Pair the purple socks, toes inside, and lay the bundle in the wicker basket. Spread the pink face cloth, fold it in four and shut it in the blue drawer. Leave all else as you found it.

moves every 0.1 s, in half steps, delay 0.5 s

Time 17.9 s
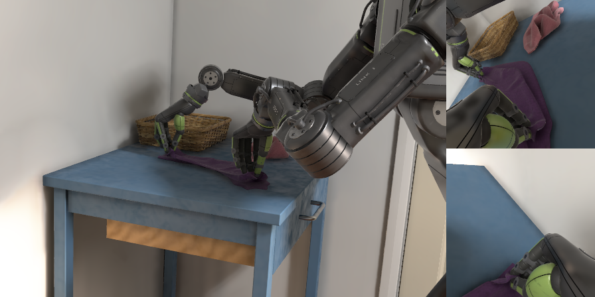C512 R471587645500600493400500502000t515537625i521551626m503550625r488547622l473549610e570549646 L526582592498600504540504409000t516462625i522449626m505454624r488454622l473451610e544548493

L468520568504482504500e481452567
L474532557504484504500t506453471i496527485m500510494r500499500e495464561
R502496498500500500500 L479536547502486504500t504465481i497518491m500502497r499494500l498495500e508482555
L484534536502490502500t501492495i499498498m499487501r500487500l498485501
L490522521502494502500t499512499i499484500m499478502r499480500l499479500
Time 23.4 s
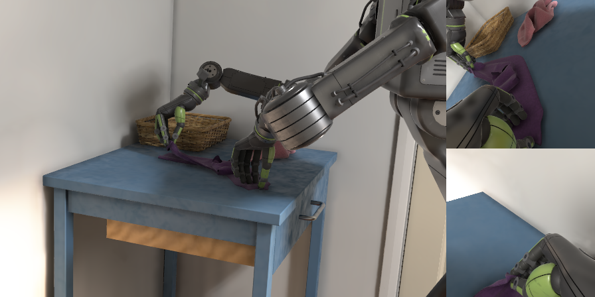C512 R471583646499594465400500503000t515537625i521551626m503550625r488547622l473549610e568547647 L529591585499600503536503407024t515473624i521434625m504435626r488437622l472434609e535536484

L500506500t500494500i500504501m500506500r500506499l501505500
L500504500t500493500i500505500m500506500r500506500l500505500
Lt500493500i500507500m500506500l500505500
L502504498t500493500i500507500m500506500l500505500
L502504498t500493499i500507499l500504500
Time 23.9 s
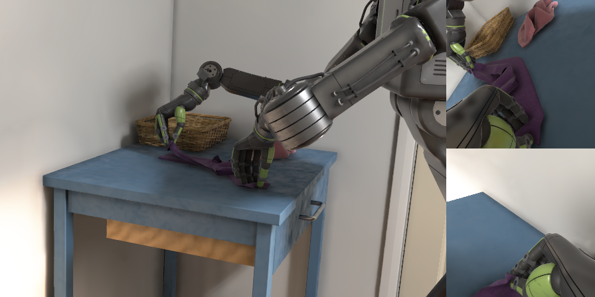C512 R471583645499594465400500503000t515537625i521551626m503550625r488547622l473549610e568547647 L529591586499600503536504407013t515470625i521440625m504443626r488447622l472442609e535536485

L502504498t500491499i500507498m500504499
Lt500492499i500504499m500502499
L502506498t502478492i499511496m501506497
Lt504462481i497521491m501511494
Lt507451469i497528485m502515491
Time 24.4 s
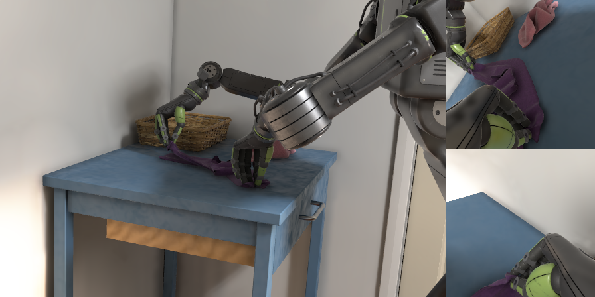C512 R471583646499594465400500503000t515537625i521551626m503550625r488547622l473549610e568547647 L528591587499600504536504407000t515463626i521448626m504451626r488453622l472450609e535536486

L504504498500502500500i496527486m500514492
L504504498
Lt506453470
hold
hold
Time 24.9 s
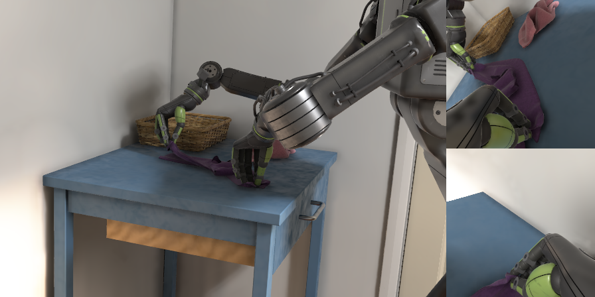C512 R471583645499594465400500503000t515537625i521551626m503550625r488547622l473549610e568547647 L528591587499600503536504407000t516462626i522449626m506453625r488453622l472451609e535536486

L500486502500498500500
L497472508500496500500
L493452523502494502500
L488438534502492502500
L479432547502488502500
L472438558502484502500
L468456570502482502500
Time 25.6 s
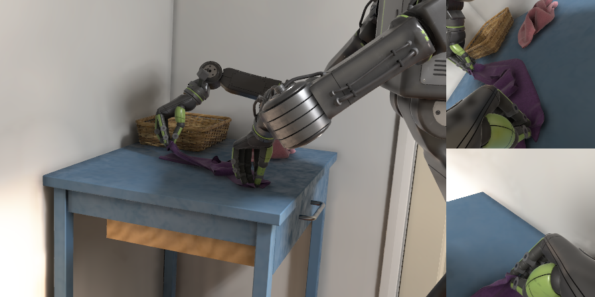C512 R471583646499594465400500503000t515537625i521551626m503550625r488547622l473549610e568547647 L528590587499600503537504407000t516459625i522448626m504455624r488453622l472451609e534535487

L466476576504480502500t506454471e493474581
L466494574504480504500e495470579
L468510568504480504500e509486576
L473526559504482504500e520502568
L477536549502486504500t505455472m501510494
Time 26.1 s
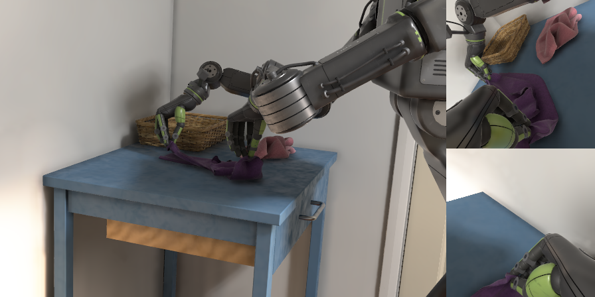C512 R471583646499594465400500503000t515537625i521551626m503550625r488547622l473549610e568547647 L522574600497600505547506412000t516459625i522447626m504455624r488453622l472451609e531531502

L480536538502490502500t503468482i497519491m500502497r499495500l499495501
L485528530502492502500t500495495i499500498m500487501r500489500l499486501
L492516517502494502500t498515499i499486500m500479501r499480500l500479501
L499506506t498519500i499485499r500485500l501485500
Lt499520502i499485499m500485501r501490500l501493499
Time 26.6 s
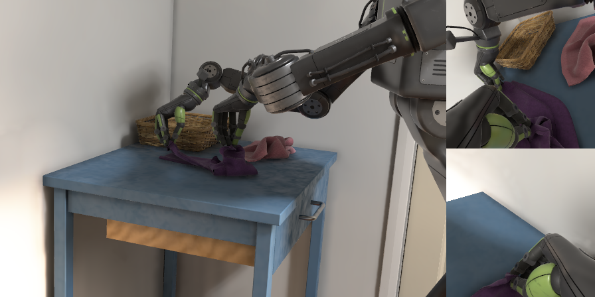C512 R471583646499594465400500503000t515537625i521551626m503550625r488547622l473549610e568547647 L513577620494600507561509422000t516459625i522447626m504455624r488453622l472451609e534528521

Lt500508501i499494499m500493500r501495500l501496499
L502498498i499499500m500497500
Lt500499500i500501500
hold
hold
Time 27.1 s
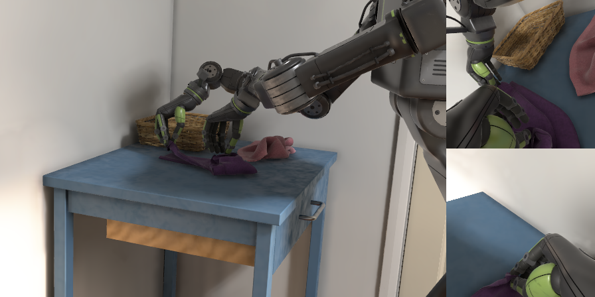C512 R471583646499594465400500503000t515537625i521551626m503550625r488547622l473549610e568547647 L509583626493600507566510425023t515472624i522434626m504435625r487434622l472431610e537529527

hold
L498488504t500506500i500494500m500494500r500494500l500494500
L493474509
L491454509
L492440501
L499442472500502500500
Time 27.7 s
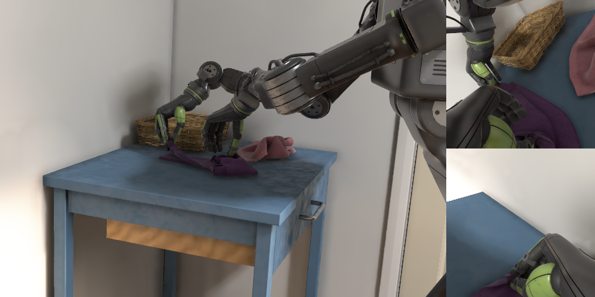C512 R471583646499594465400500503000t515537625i521551626m503550625r488547622l473549610e568547647 L509583626493599508565510425031t515476624i521431625m504430625r488430622l473428609e537529527

L505454439498504500500e461474440
L510468410498504498500e454470417
L514478396496504496500e463480406
L516484390495504494500e475488400
L516484392495504494500
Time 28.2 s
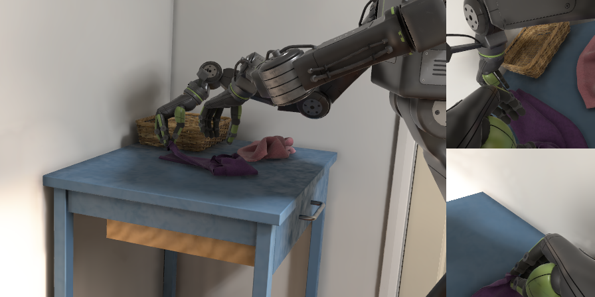C512 R471584646499594465400500503000t515537625i521551626m503550625r488547622l473549610e568547647 L507571626493599508565510425042t515482624i521425625m504425625r488424622l473422609e534524526

L516486392495506494500
L516490392496506496500
L516494390496504496500e511502402
L514498396493504495500
L513500416496504496500
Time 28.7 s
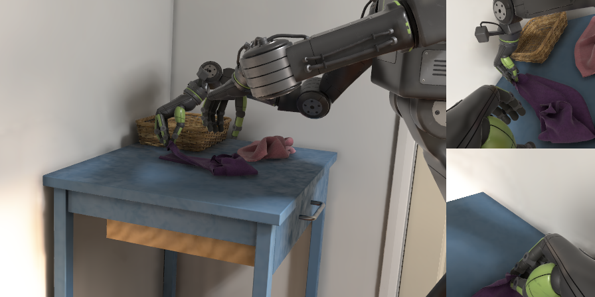C512 R471583645499594465400500503000t515537625i521551626m503550625r488547622l473549610e568547647 L510565599496600505562506422043t515482624i521425625m504424625r488424622l473422609e525519500

L510500445498504498500
L505500471498502498500
hold
hold
hold
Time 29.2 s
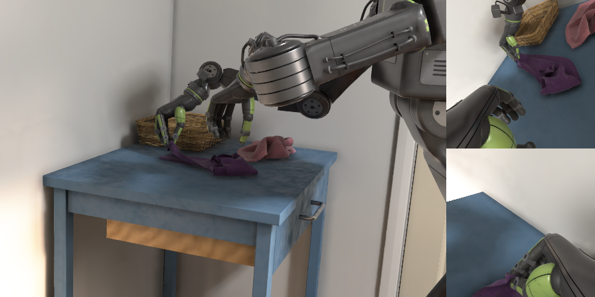C512 R471583645499594465400500503000t515537625i521551626m503550625r488547622l473549610e568547647 L514564572499600501559502419043t515482624i521425625m504424625r488424622l473422609e528519474

R511486491502502500500
R522474483504508500500
R537458474508514497500 L504498498
R548444464511518495500
R558438457513520494500
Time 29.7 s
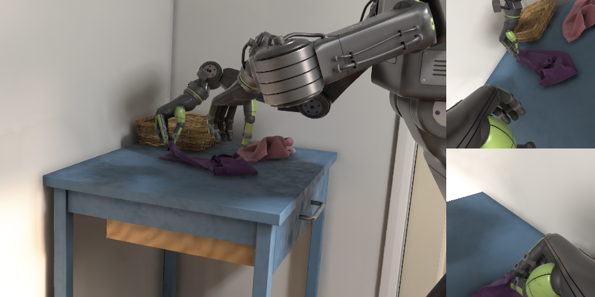C512 R471583646499594465400500503000t515537625i521551626m503550625r488547622l473549610e568547647 L514564568500600500558501419043t515482624i521425625m504424625r488424622l473422609e529518471

R561442453513522492500
R567458450515524490500
R570474446515526490500
R572494443515528488500
R570508446513526488500e514526466
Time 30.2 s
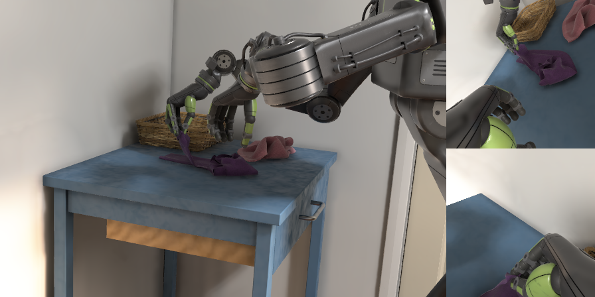C512 R481572638497596473401502516000t514537625i521551626m503550625r488547622l473549610e577551649 L515564568500600500558500419043t515482624i521425625m504424625r488424622l473422609e529518471

R561524451511522489500e516526464
R552534458509520489500
R544540465509516491500
R541542467507514491500t507544475
R535538474505512493500t505532484i498483492m502495496r499506500l498505500
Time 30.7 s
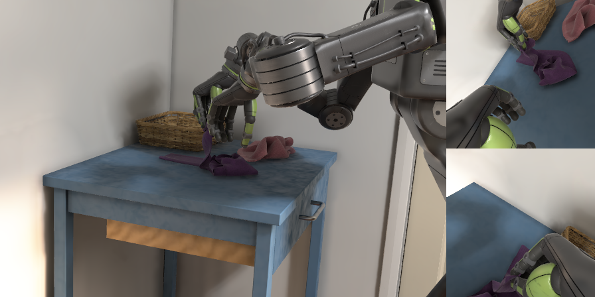C512 R499567625501599486408506540000t514537624i521551626m503550625r488547622l473549610e583556644 L515564568500600500558500419043t515482624i521425625m504424625r488424622l473422609e529518471

R528530479506510495500t502507496i499504499m501509499r499513500l498515501
R517518486504506496500t501489500i500517499m501516500r500521500l499523501
R507506493t502485500i501518499m500516500r500517500l501516500
Rt501483501i501517499m500513501r501510500
Rt500492501i500506501m500505501l501502499
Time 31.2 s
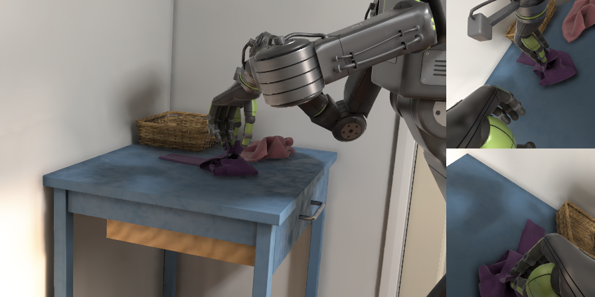C512 R511578616507600493416509554000t514538624i521551626m503550625r487548622l472550609e590561637 L515564568500600500558500419043t515482624i521425625m504424625r488424622l473422609e529518471

Rt500498501i500500501
R502498498t500501500
hold
hold
R502498500
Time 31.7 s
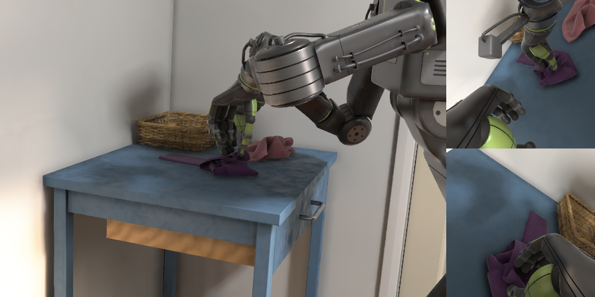C512 R514580614508599494418510556033t515523624i521572625m504570625r487569622l472571610e591562635 L515564568500600500558500419043t515482624i521425625m504424625r488424622l473422609e529518471

hold
Rt500494501i500506500m500506500r500507500l500507500
R509492495
R517484488t500495500
R524468483
R524452483
R506450497502496500500
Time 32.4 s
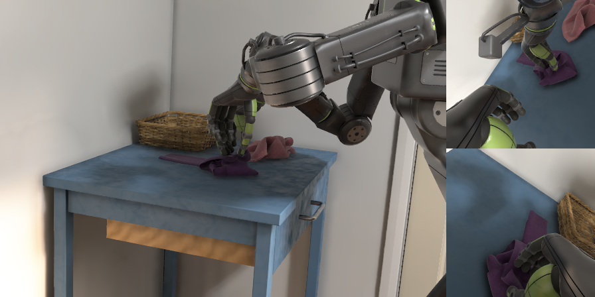C512 R514580614508599494418510556033t515523624i521570626m504571626r488571622l472573610e591562635 L515564568500600500558501419043t515482624i521425625m504424625r488424622l473422609e529518471

R481456514502490502500
R454474533500482502500
R431490550500476504500
R422498557502472504500
R420500557503472506500
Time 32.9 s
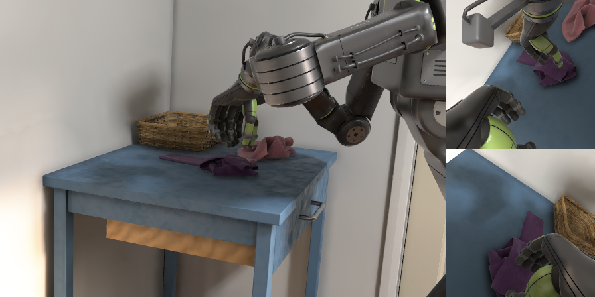C512 R517571611508600495417510555042t515518624i521575626m504575626r488576622l472578610e588562634 L515564568500600500558501419043t515482624i521425625m504424625r488424622l473422609e529518471

R420500557501472506500
R422504555501472506500
R422516553501474508500
R424528553501474508500
R429536550501476506500
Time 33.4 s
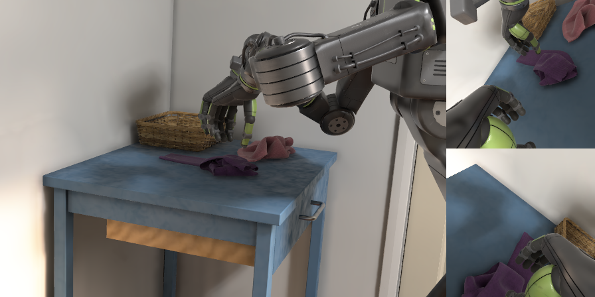C512 R499569624506600498407507536042t515518624i521575626m504575626r488576622l472578610e580556643 L514564568500600500558500419043t515482624i521425625m504424625r488424622l473422609e529518471

R433538548501478506500
R450532536501482506500
R468520524502488504500
R485510510502494504500
hold
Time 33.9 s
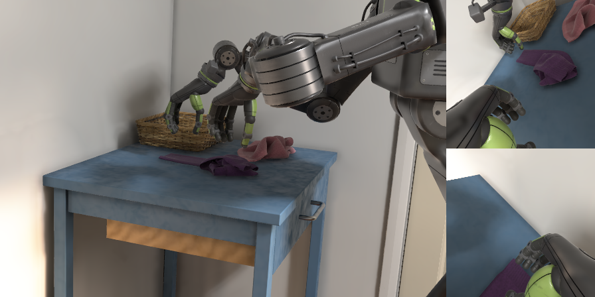C512 R478575640503600499401503512042t515518624i521575626m504575626r488576622l472578610e572549648 L515564568500600500558500419043t515482624i521425625m504424625r488424622l473422609e529518471

hold
hold
R502498498
R502508498
R502520498
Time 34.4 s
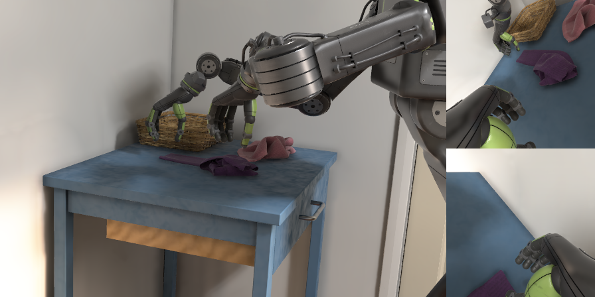C512 R469580646500600500400500502042t515518624i521575626m504575626r488576622l472578610e568546648 L515564568500600500558500419043t515482624i521425625m504424625r488424622l473422609e529518471

R502532496
R502540496
R502536496
R502526498498500500500
R502514498
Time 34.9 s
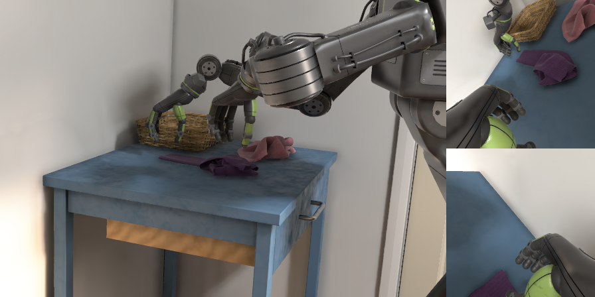C512 R469582646500600500400500502042t515518624i521575626m504575626r488576622l472578610e568547648 L515564568500600500558500419043t515482624i521425625m504424625r488424622l473422609e529518471

R502504498500500500500
R502502498
R502502498t500505500i500493500m500494500r500494500l500496500
R504500498
Rt500505500i500493500m500494500r500494500l500496500
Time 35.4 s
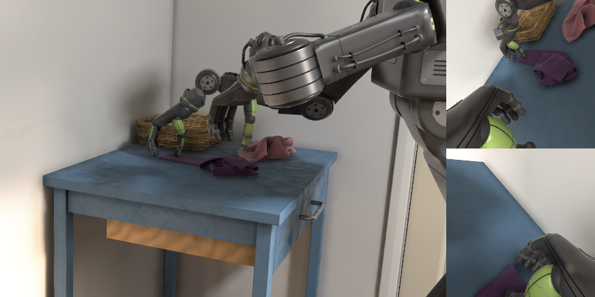C512 R469591646500600499400500502042t515518624i521575626m504575626r488576622l472578610e569549646 L515564568500600500558500419043t515482624i521425625m504424625r488424622l473422609e529518471

R504500500t500505500i500493500m500494500r500494500l500496500
R504502500i500493500m500494500r500494500l500496500
R506502499t500505500i500493500m500494500r500494500l500495500
R506504499t500505500i500493500m500494500r500494500l500495500
R506504499t500506500i500493500m500494500r500494500l500494500
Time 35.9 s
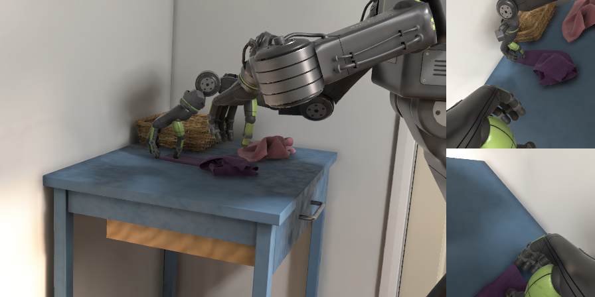C512 R470592645500600500400500502033t515521624i521568626m504570626r488570622l472574610e569549646 L515564568500600500558501419043t515482624i521425625m504424625r488424622l473422609e529518471

Rt500506500i500493500m500494500r500494499l500494500
R506504499t500507499i500492499m500494499r500494499l501494500
Rt500507500i500492499m500494500r500494500l501494500
Rt500507500i500493499m500494500l500494500
R506504499t500506500m500495500r500495500l500494500
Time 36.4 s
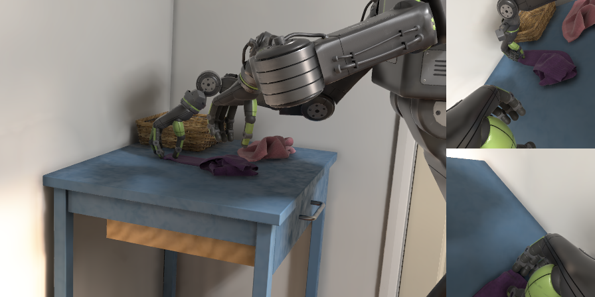C512 R470592645500600500400500502019t515525625i521558626m504560626r488561622l472567610e569549646 L515564568500600500558501419043t515482624i521425625m504424625r488424622l473422609e529518471

Rt500508499m500494499r500494500l500494500
R506504499t500509499l500494499
Rt501513497i499495498r500496500l500494499
R506504499t503530488i498486493m501493496
R508504499t506544476i496477488m501488493
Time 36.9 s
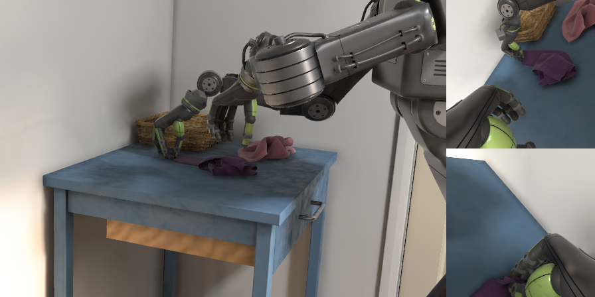C512 R471592646500600500400500502003t515532625i522548625m504551626r488553622l472557610e570549646 L515564568500600500558501419043t515482624i521425625m504424625r488424622l473422609e529518471

Rt507547472i497475486m501486492
Rt507545473
R504504498
hold
hold
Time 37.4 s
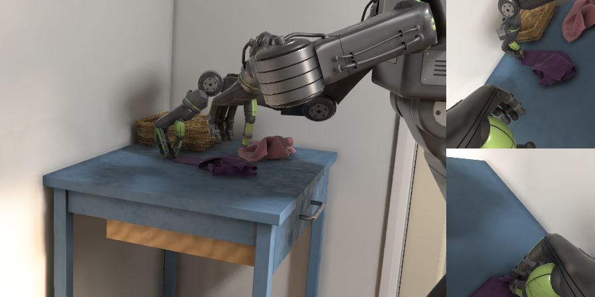C512 R472592646500600500400500502000t514536625i520549625m505549626r488547622l472549609e571549646 L515564568500600500558501419043t515482624i521425625m504424625r488424622l473422609e529518471

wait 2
R507490495500502500500
R513474490500504498500
R519448486502506498500 L502498498
R528430481502508498500 L501498494
R537426472500512498500 L498498486
R544430465500516498500 L496498480
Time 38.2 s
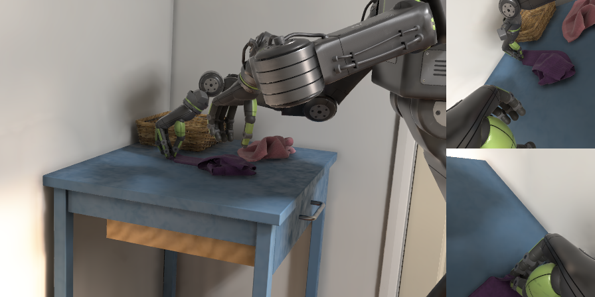C512 R472592645500600500400500502000t515537624i521549625m505549626r488547622l472549609e571550647 L515564568500600500558501419043t515482624i521425625m504424625r488424622l473422609e529518471

R552436458500520496500 L493498473
R559444453499524494500 L493498471
R566460446499526494500 L493498477
R570480442499526494500 L496498484
R570498444499526494500
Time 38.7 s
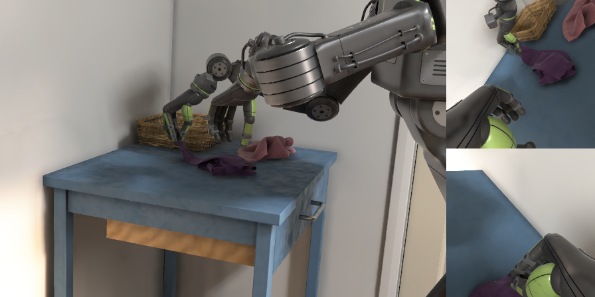C512 R479576640501600500401501511000t515537624i521549625m505549626r488547622l472549609e574550648 L514564567500600500558500419043t515482624i521425625m504424625r488424622l473422609e530518469

R568508446499526494500
R561520451497524494500
R551532456497520494500
R546538463500516496500
R543540467500514496500t507542476
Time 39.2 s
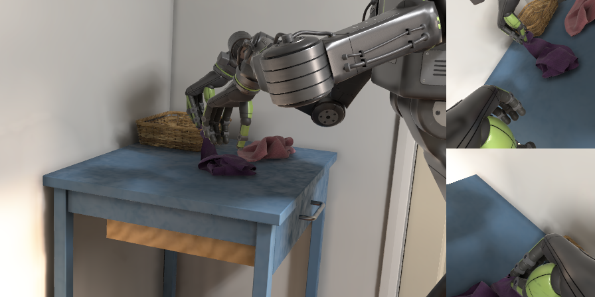C512 R495566626505600498406505533000t515537624i521549625m504549626r488547622l472549609e578555644 L512564561500600500558501419043t515482624i521425625m504424625r488424622l473422609e531517464

R535534472498514498500t504531485i498484492m500495496r499506500l499505501
R528526477498510498500t502507497i499504499m499510500r500511500l499513501
R519516486500506498500t501488500i500517500m500514499r500518500l500519501
R509506493t501484501i500519500m500519500l501514500
Rt501482501i500517499m500514500r500510500
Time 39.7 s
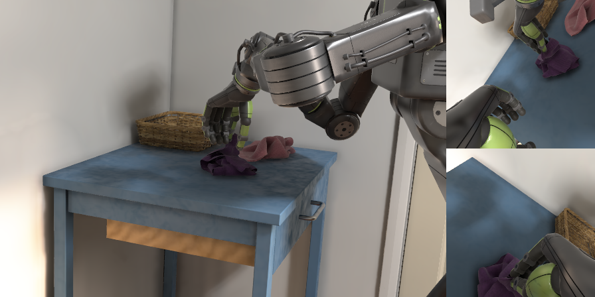C512 R510574615508600496414509551000t515538624i521549625m504549626r488547622l472549609e587561636 L512564561500600500558501419043t515482624i521425625m504424625r488424622l473422609e531517464

Rt500493501i500507500m500507501r500507500l501505499
Rt500499500i500501500
hold
hold
Ri500499500
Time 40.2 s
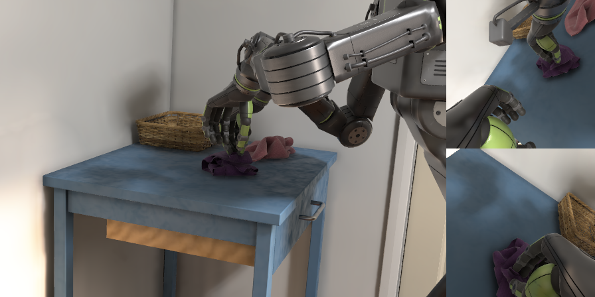C512 R515579610509599494418511556024t515527624i521567625m504566625r487565622l472568610e590563633 L512564561500600500558501419043t515482624i521425625m504424625r488424622l473422609e531517464

hold
R500500502
hold
hold
hold
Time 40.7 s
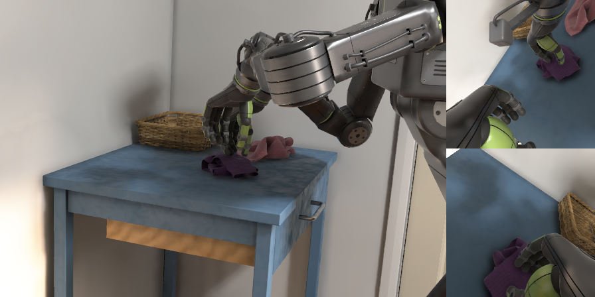C512 R515579610509599494418511556031t515524624i521570625m504570626r487570622l473572609e590563633 L512564561500600500558501419043t515482624i521425625m504424625r488424622l473422609e531517464

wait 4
R504496498t500499500i500502500m500501500r500501500l500502500
R509490495t500487500i500514500m500513500r500513500l500513500
R517482490t500480500i500520500m500519500r500515501l500519499
R524468483t500483500r500515500l500516499
R526454481r500509499
R515448488500490500500i500502500e481500488
R502456498498476500500m500501500e493512453
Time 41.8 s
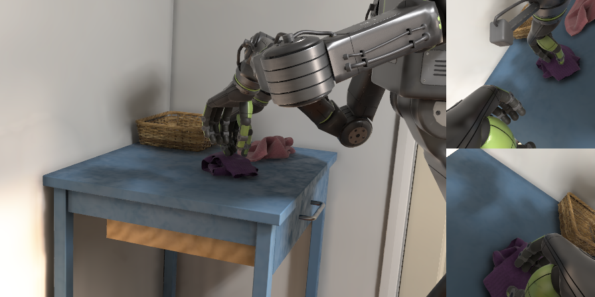C512 R516579610509599494418511556032t515523624i521571625m504570626r487571622l473573609e591563633 L512564561500600500558501419043t515482624i521425625m504424625r488424622l473422609e531517464

R489476509498460500500e502512464
R480494516500448498500e501498512
R474502521500442498500e495484545
R472504519500442500500
R472506519500442500500
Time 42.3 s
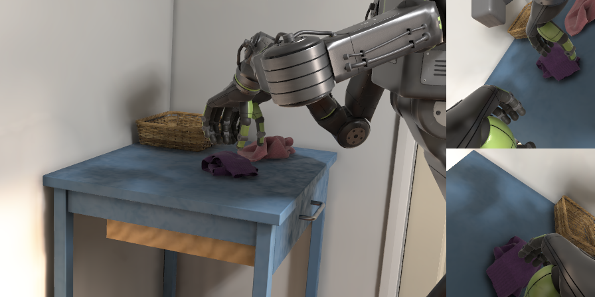C512 R520569607509599495415510552070t515504624i521589625m504589626r487589621l472592608e588564627 L512564561500600500558501419043t515482624i521425625m504424625r488424622l473422609e531517464

R472508519500440498500
R474512517500442498500
R476514517500446500500
R481510512500458500500
R489506507500472500500
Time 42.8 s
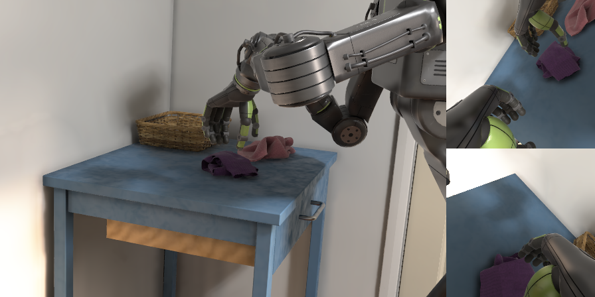C512 R513569612512599500401512504070t515504624i521589625m504589626r487590621l472592608e587561636 L512564561500600500558501419043t515482624i521425625m504424625r488424622l473422609e531517464

R496502502500486502500
R500500500
R502498498500500500500
hold
R502500498
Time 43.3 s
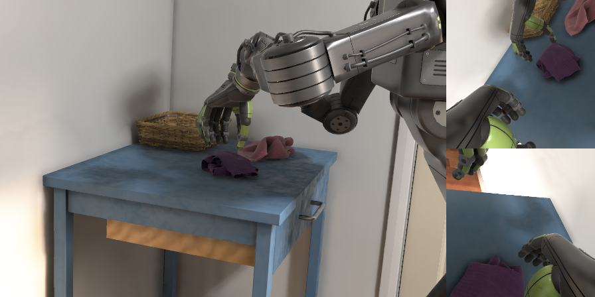C512 R507572617513599506410514459070t515504624i521589625m504589626r487590621l472592608e584556645 L512564561500600500558500419043t515482624i521425625m504424625r488424622l473422609e531517464

R502514498
R501532494
R501552490
R501564490500502500500
R501556490
R501540492
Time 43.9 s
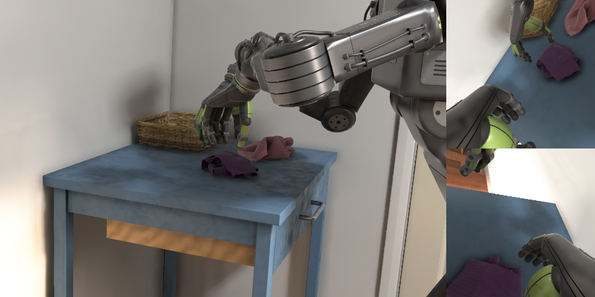C512 R506573617512599506412514455070t515504624i521589625m504589626r487590621l472592608e584556645 L512564561500600500558500419043t515482624i521425625m504424625r488424622l473422609e531517464

R502520496
R504508500
R504504500
R502504500498502500500t500505500i500495500m500495500r500494500l500496501
hold
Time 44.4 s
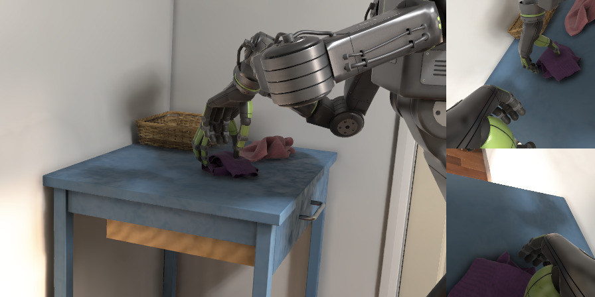C512 R506587615513599506412514456070t515504624i521589625m504589626r487590621l472592608e589559642 L512564561500600500558500419043t515482624i521425625m504424625r488424622l473422609e531517464

R504498500500500500500t500505500i500495500m500495500r500495500l500494501
R504498500t500505500i500495500m500495500r500495500l500495500
R504500502t500505500i500495500m500495500r500495500l500496500
R504500502t500505500i500495500m500495500r500495500l500497500
R504498500t500505500i500495500m500494500r500495500l500496500
